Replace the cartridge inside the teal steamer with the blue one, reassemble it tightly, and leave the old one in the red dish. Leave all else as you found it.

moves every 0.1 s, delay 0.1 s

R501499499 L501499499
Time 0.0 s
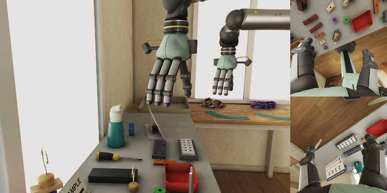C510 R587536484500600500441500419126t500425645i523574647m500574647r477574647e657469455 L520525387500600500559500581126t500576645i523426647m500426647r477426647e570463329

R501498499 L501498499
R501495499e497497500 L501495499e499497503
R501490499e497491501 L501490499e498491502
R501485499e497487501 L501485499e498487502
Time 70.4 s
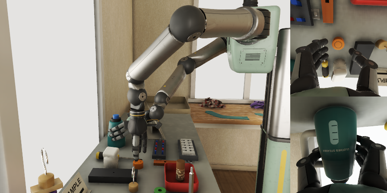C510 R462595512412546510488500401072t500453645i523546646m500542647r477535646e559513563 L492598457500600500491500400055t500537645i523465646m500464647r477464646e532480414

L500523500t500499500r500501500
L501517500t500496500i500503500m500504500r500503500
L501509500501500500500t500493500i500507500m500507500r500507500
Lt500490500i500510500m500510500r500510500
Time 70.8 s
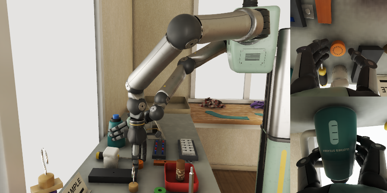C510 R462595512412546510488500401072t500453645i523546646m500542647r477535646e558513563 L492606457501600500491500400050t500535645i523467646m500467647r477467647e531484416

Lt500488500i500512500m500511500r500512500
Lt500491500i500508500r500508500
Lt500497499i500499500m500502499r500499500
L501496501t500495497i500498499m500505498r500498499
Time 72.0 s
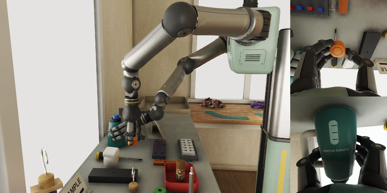C510 R462595512412546510489500401072t500453645i523546646m500542647r477535646e558513564 L485584470500600501491501400036t500525644i523479645m500471647r477480646e528475420

L481468541
L480469541
L480471542e486485542
L480473543e488487546
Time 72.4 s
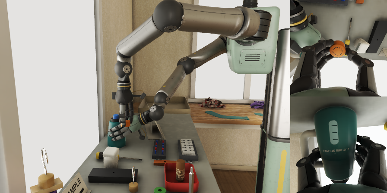C510 R462595512412546510489500401072t500453645i523546646m500542647r477535646e558513563 L476570487501600501491501400036t500525645i523479645m500471647r477480646e521469434

L479473543
L480476542
L481481539
L486489531500500501500
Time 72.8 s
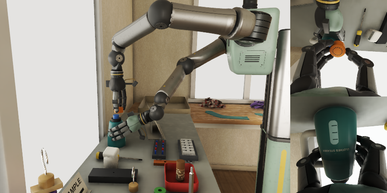C510 R462595512412546510489500401072t500453645i523546646m500542647r477535646e558514564 L466560506501600501491501400036t500525645i523479645m500471647r477480646e517465454

L493497518
L497501508
L499501503
hold
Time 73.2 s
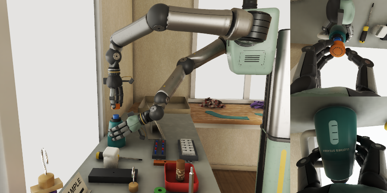C510 R462595512412546510489500401072t500453645i523546646m500542647r477535646e558514564 L462559513501600501491501400036t500525645i523479645m500471647r477480646e516465466

hold
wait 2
L504501501500500502500
L505503501500500504500
L505507501500500503500
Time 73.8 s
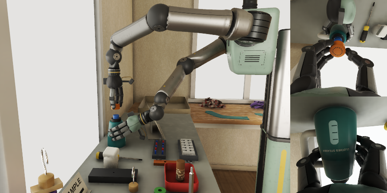C510 R462595512412546510489500401072t500453645i523546646m500542647r477535646e558514564 L463559513498600501491500400036t500525645i523479645m500471647r477480646e516465464

L503510500
L502511500
L501511501
L502511501
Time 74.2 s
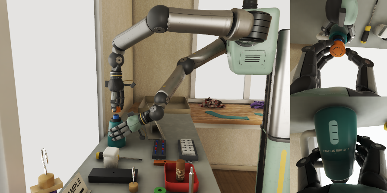C510 R462595512412546510489500401072t500453645i523546646m500542647r477535646e558514564 L463563513497600501491500400036t500525645i523479645m500471647r477480646e516467463

L502510500
L501505500
hold
L502500500
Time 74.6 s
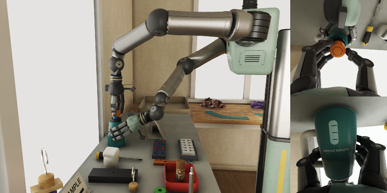C510 R462595512412546510489500401072t500453645i523546646m500542647r477535646e558514564 L463568513497600501491500400036t500525645i523479645m500471647r477480646e515470464

hold
hold
hold
L502501501
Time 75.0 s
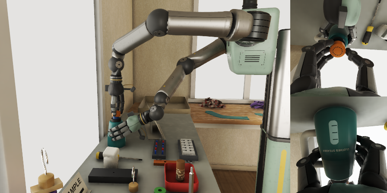C510 R462595512412546510489500401072t500453645i523546646m500542647r477535646e558514564 L463568513497600501491500400036t500525645i523479645m500471647r477480646e515470464

L502503501t500494499i500501501m500510498
L502505500t500498500i500501500m500503500
L502504500t500501500i500499500m500499500
L502502501r500499500
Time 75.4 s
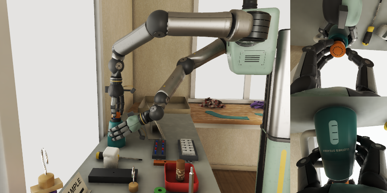C510 R462595512412546510489500401072t500453645i523546646m500542647r477535646e558514564 L463570513497600501491500400038t500526645i523479645m500470647r477480646e515471464

Li500498500m500499500r500498500
Lt500501500i500498500m500499500
L502499500t500503500i500496500m500497500r500496500
Lt500507499i500492500m500494499r500491500
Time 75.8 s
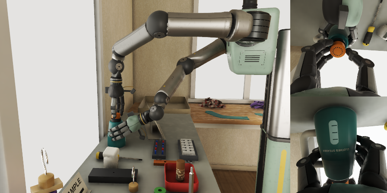C510 R462595512412546510489500401072t500453645i523546646m500542647r477535646e558514564 L463570514497600501491500400041t500527645i523477645m500469647r477478646e515471465

Lt500509500i500490501m500493500r500488501
Li500491501m500496500
Lm500499500
L502497500m500501500r500497500
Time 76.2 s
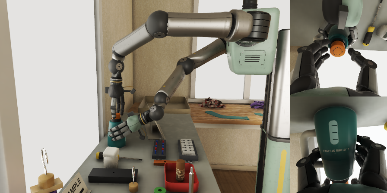C510 R462595512412546510489500401072t500453645i523546646m500542647r477535646e558514564 L463570513497600501491500400055t500536645i523467646m500463647r477467647e515471464

L502492501m500502500
L502485501500499501500t500502500i500497500m500500499r500497500
L501476500500495500500t500506500i500494500m500496500r500494500
L501470498500491500500t500509500i500491500m500492500r500491500
